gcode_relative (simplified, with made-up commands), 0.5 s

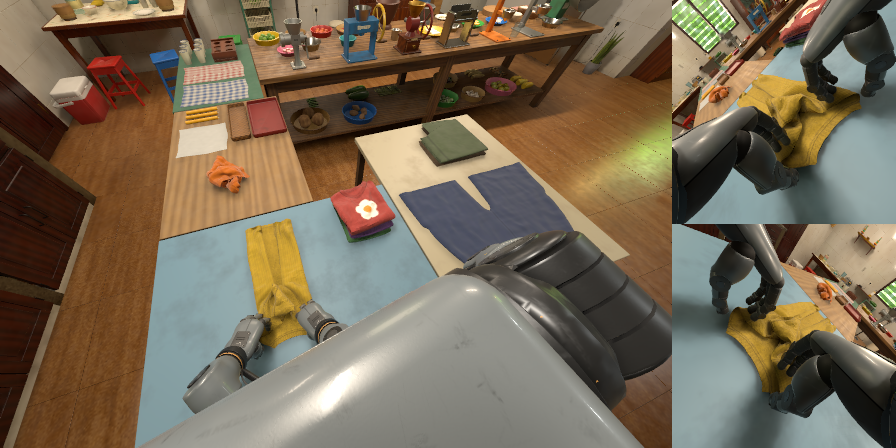R 242 -21 34, 1 0 -100, 97 23 1, 36, tips 17 21 124, 26 73 125, 6 73 125, -15 73 121. L 277 114 36, 0 -1 -100, -88 48 0, 37, tips 16 -20 123, 26 -74 124, 6 -73 125, -15 -74 121. Base. Camera 113 -32 734, 49 -25 -83, -46 -89 0

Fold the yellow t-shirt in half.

T1 G91 G1 X1.9 Y0.7 Z-15.8 A0.0 B0.0 C0.0 S34.0
T1 M100 (thumb) -0.1 1.8 0.0
T1 M100 (index) 0.0 -1.1 0.7
T1 M100 (ring) -0.1 -2.1 0.0
T2 G91 G1 X0.9 Y-1.3 Z-15.2 A0.0 B0.0 C0.0 S35.3
T2 M100 (index) 0.1 2.2 0.0
T2 M100 (middle) 0.0 0.5 -0.3
